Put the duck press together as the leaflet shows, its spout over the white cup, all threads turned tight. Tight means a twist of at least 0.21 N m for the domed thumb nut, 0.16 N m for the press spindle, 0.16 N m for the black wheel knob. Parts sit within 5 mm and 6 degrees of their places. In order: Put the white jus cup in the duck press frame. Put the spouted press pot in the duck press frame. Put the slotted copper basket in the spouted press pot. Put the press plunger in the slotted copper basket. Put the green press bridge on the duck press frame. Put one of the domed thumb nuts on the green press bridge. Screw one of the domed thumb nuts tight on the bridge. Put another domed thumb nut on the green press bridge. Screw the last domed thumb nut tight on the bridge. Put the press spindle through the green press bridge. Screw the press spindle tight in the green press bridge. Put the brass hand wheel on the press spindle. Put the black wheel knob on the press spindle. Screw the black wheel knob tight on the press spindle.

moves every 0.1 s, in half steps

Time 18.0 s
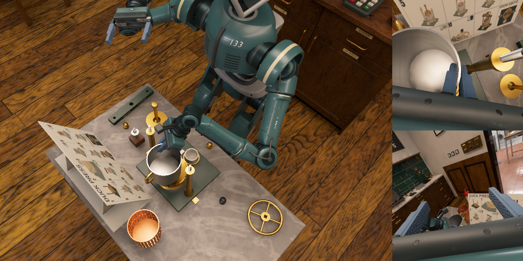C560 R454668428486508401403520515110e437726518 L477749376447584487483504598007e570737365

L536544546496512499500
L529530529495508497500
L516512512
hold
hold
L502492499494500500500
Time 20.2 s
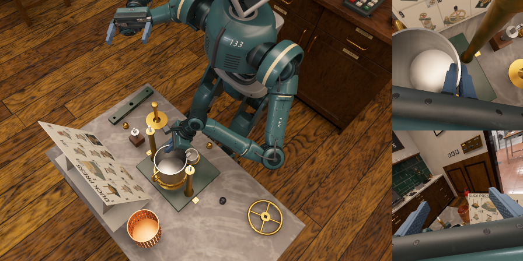C560 R454669428486508401403520515110e437726518 L483765384448584488490508599007e579743368

hold
L502494501
hold
hold
hold
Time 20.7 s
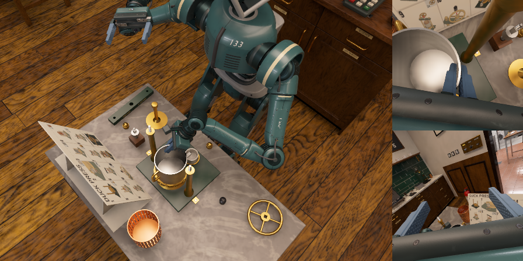C560 R454668428486508401403520515110e437726518 L483765384448584488490508599007e579743368

L500500500500500500522
hold
hold
hold
hold
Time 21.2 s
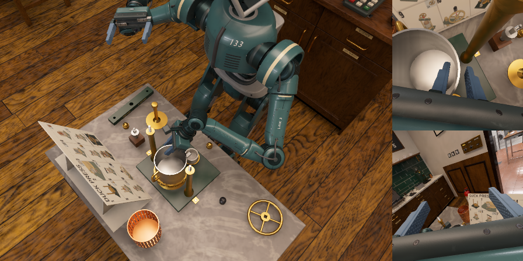C560 R454668428486507401403520515110e437726518 L483765384447584488491508599029e579743368

hold
L502496499
L504484499
L506470500499500498500
L509458502
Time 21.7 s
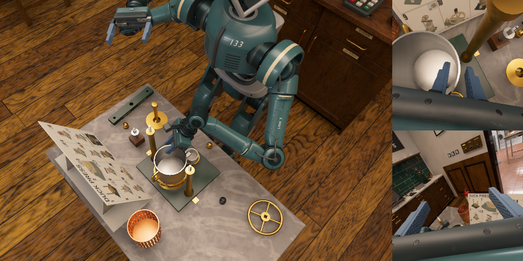C560 R454668428486508401403520515110e437726518 L484760384448585488491508599029e578742367

L508448498500500500508
L505446482500496500500
L500446463501490502500
L496442441502484501500
L494438427502482501500
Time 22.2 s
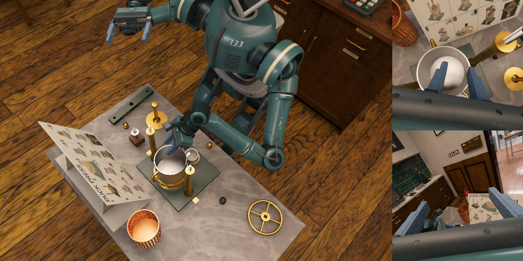C560 R454668428486507401403520515110e437726518 L484744374448584484482507598037e575736363

L493444417501478502500
L491454409501476504500
L489468403503474503500
L488486399503474503500
L489508401501474504500
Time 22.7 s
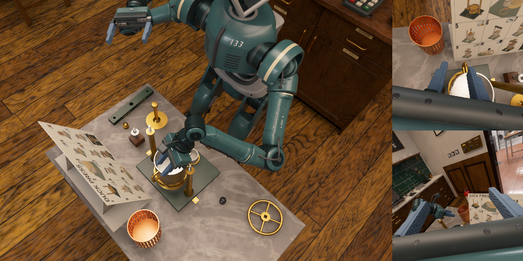C560 R454668428486508401403520515110e437726518 L481736348451583474459504591037e573728359

L490524401501472504500
L492536405501474504500
L495544408501476504500
L499550409501478502500
L500550411499478502500
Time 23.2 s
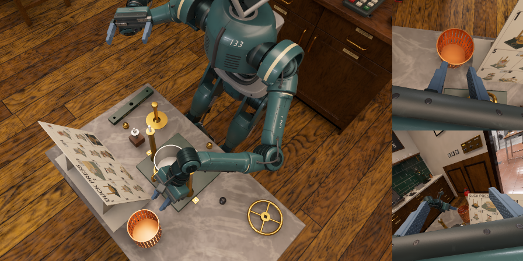C560 R454668428486508401403520515110e437726518 L479747322456583465439501579037e572728359

L497550416499482502500
L497548422501486502500
L498538440501490502500
L497526461498494501500
L497514482
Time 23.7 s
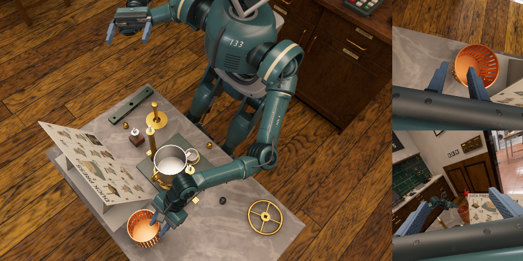C560 R454668428486508401403520515110e437726518 L478757305459583461431500572037e567727360

hold
hold
hold
L496516495
L491532490
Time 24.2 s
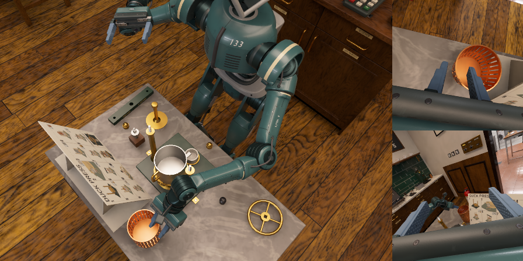C560 R454668428486507401403520515110e437726518 L478760304459582461431501572037e566727360

L486542487
L485542485
L488538487
L491534490500500500464
L492524494
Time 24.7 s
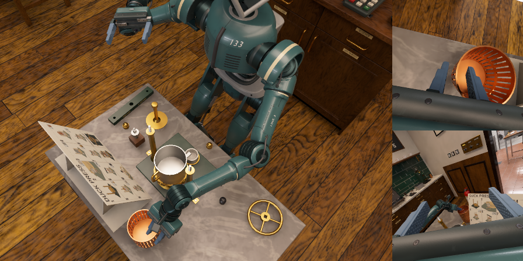C560 R454668428486508401403520515110e437726518 L474770301459583461431501573029e561728362

L497512497
hold
L500502500
hold
hold
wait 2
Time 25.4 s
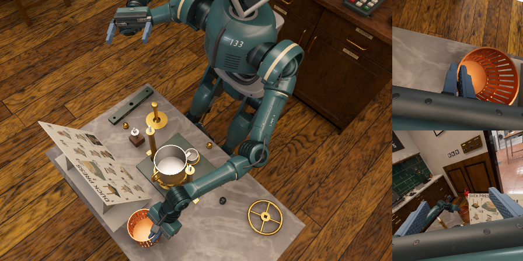C560 R454668428486507401403520515110e437726518 L474771301459582461431501573006e560728363

L501480502502498499500
L503456503
L506416507501496504500e511486488
L514390513500494508500
L526382524502492508500
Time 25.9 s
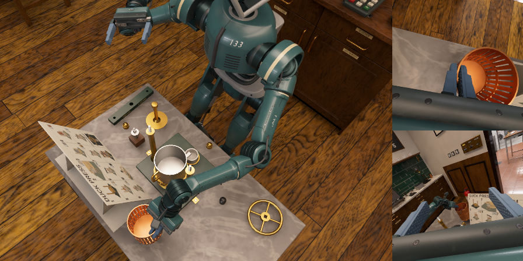C560 R454668428486508401403520515110e437726518 L476758302461583460429501571006e562726360

L533388534502492508500
L536396548502490508500
L538408560502490508500
L531414572502490508500
L525424582502490508500
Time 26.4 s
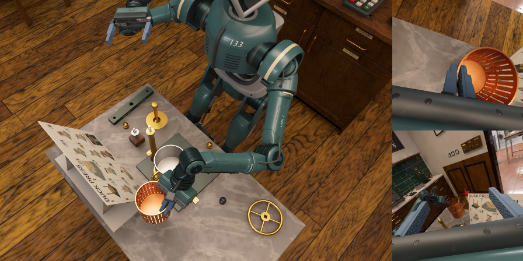C560 R454668428486508401403520515110e437726518 L486733316463583458423498564006e571722356

L518434593502490508500e514488492
L516444599502490508500e518470484
L515460604502492508500e520460482
L518476607504492507500e520460484
L524492606504492505500e521462486
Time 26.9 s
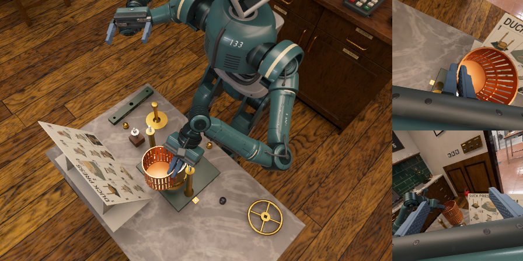C560 R454668428486508401403520515110e437726517 L491723343464582456418495557006e575715353

L528500598502494506500e518464489
L528506577502496506500e520470490
L523502552504498505500e515478494
L513498525e510486497
L503494510e506494498
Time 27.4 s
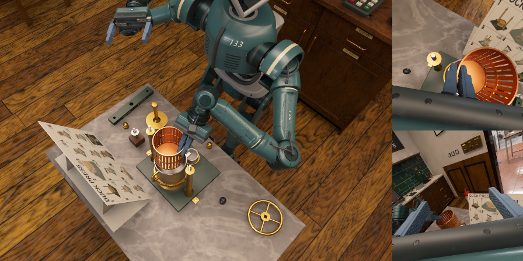C560 R454668428486508401403520515110e437726518 L498725361465582455416494555006e578708351

Le504498499
hold
L501492502502500506500
hold
L501502502501496502500e498494501
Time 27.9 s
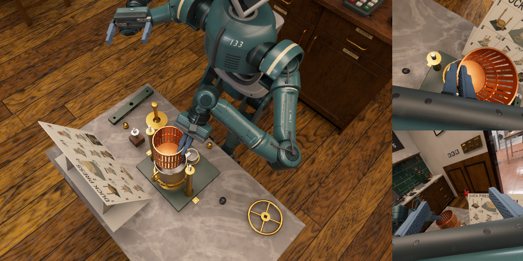C560 R454668428486508401403520515110e437726518 L498724361464582455416493555006e578708351

L501518502497492497500e493484498
L501524502497492497500e492492500
L501524502e501502502
L501530502
L501542502
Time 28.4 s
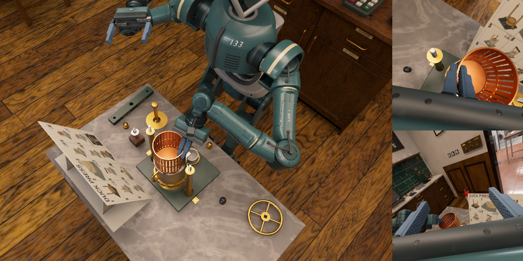C560 R454668428486508401403520515110e437726518 L498731361469582452414497550006e578707351

L499562502
L498564501
L501558502
L501556502
L501546502
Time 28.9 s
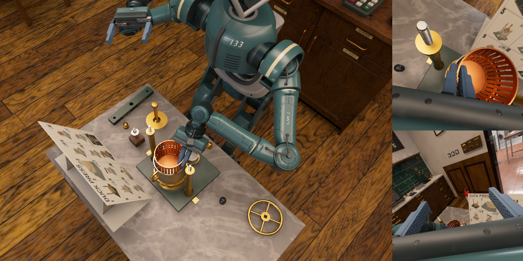C560 R454668428486508401403520515110e437726518 L498750361469582452414497551006e581715352

L501532502
L501514502
L501502504
hold
hold
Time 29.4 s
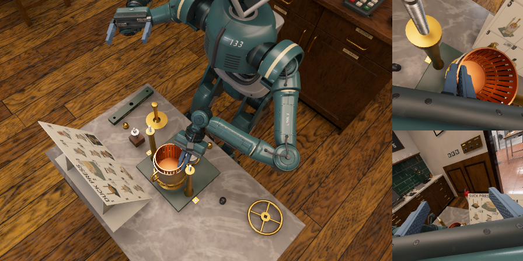C560 R454668428486508401403520515110e437726518 L498755361469582452414497551006e582718353

hold
L501494502
hold
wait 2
L500500500498500501518
hold
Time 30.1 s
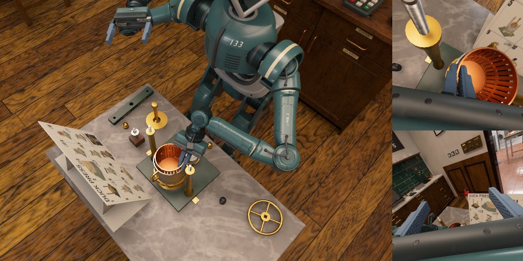C560 R454668428486508401403520515110e437726518 L498755361470582451414498551009e581717353

hold
hold
hold
hold
L501494502
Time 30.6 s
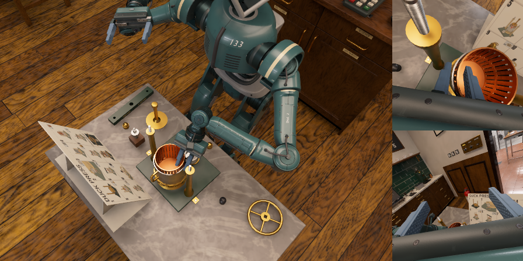C560 R454668428486508401403520515110e437726518 L498755361469582451414498551024e582718353

L504480505502500499500
L504468513
L502466520500504500500
L495468535499510498536
L485466558499520498500
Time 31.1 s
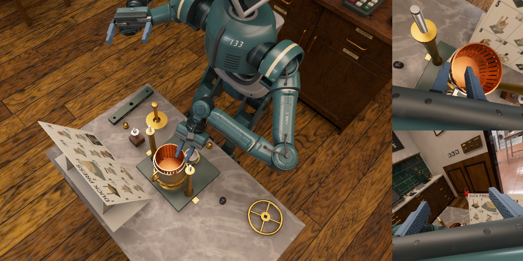C560 R454668428486508401403520515110e437726518 L498746367467582454417498555033e579715352

L477468581501530498500
L470474594501536498500
L467482595501540496500
L466490593501542496500
L466498591501544496500
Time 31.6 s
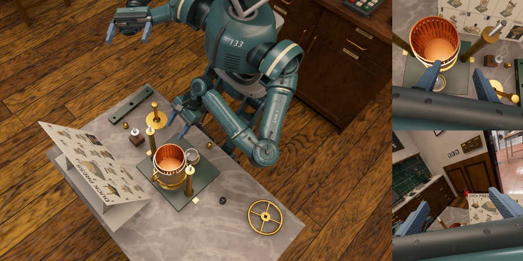C560 R454668428486508401403520515110e437726518 L490741393455584469442500582060e564714355

L465508589501546496500
L464516585501544498500
L461524584501544498500e458506520
L462530586501544498500e458508522
L463534588501544498500
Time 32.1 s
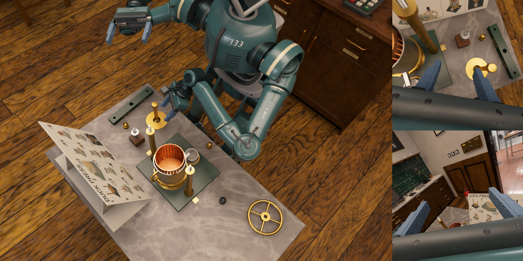C560 R454668428486508401403520515110e437726518 L480747417449586490481501598060e551716361

L463534590501542498500
L465532589501536498500
L469530580501530498500
L475522559502520499500
L486514537502510499500
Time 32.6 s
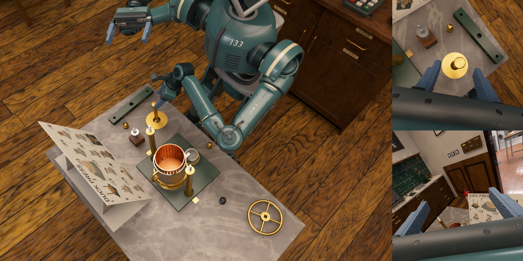C560 R454668428486508401403520515110e437726518 L472755437450587504509500600060e539720371

L494506516
L499502502500502500500
hold
hold
L494514500
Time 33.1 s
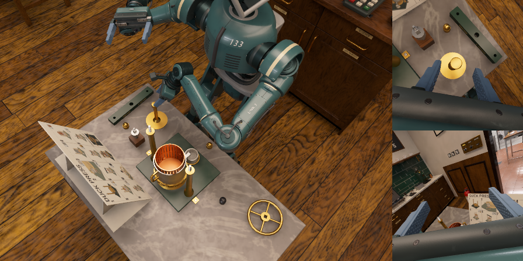C560 R454668428486507401403520515110e437726518 L471755438451587505511500599060e538720372

L489530499
L485542500
L483544499
L485540500
L488534501500500500460
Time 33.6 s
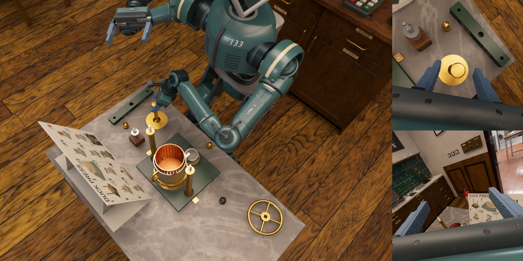C560 R454668428486508401403520515110e437726518 L467766438451587505510500599060e538725374

L492522502500500500460
L496512501500500500460
hold
hold
hold
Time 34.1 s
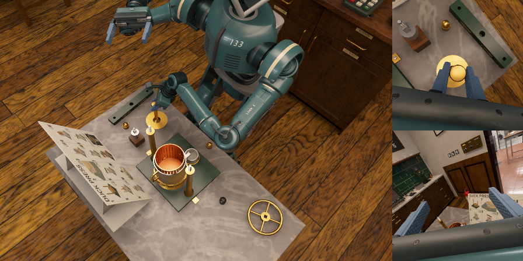C560 R454668428486508401403520515110e437726518 L467769438451587505511500599028e538726375

hold
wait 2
L503484497500498500500
L508464491500496500500
L516438477501494502500
L529420463501490502500
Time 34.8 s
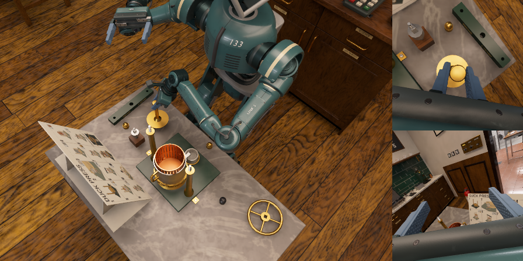C560 R454668428486507401403520515110e437726518 L469762436451587504508500600028e539724373

L537412454501488502500
L540412449501484502500
L540416445501482502500e527454463
L540416445499480502500
L541416440498478501500
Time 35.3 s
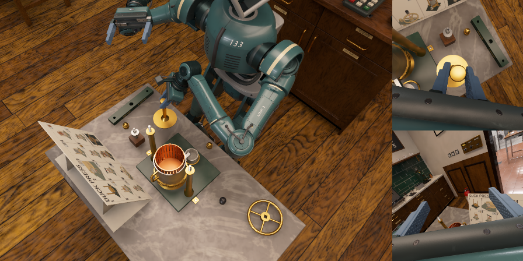C560 R454668428486508401403520515110e437726517 L479740422451587497492500600028e546712363

L539418439500478500500
L537420433501476502500
L536424428499476502500e549436467
L528434417499476502500e561438466
L522444409499476502500e561456474
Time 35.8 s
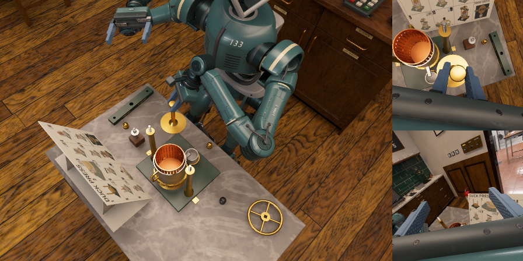C560 R454668428486507401403520515110e437726518 L489720402453587486471500596028e558698354

L513460401500476500500
L502474398500478500500
L491490396499480502500
L483502405499482502500
L483508426500488500500
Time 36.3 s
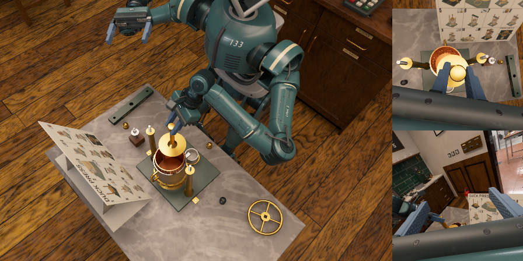C560 R454668428486508401403520515110e437726518 L488715375457587477452500588028e571697351

L484508452500494500500
L492504479
L498498494
hold
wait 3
L501494504
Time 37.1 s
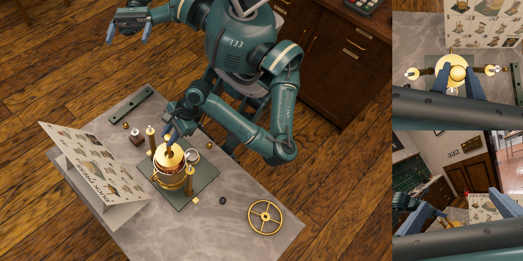C560 R454668428486508401403520515110e437726518 L486717368458587476450500587028e572698350

L499494504
hold
hold
hold
L502510499498498501500
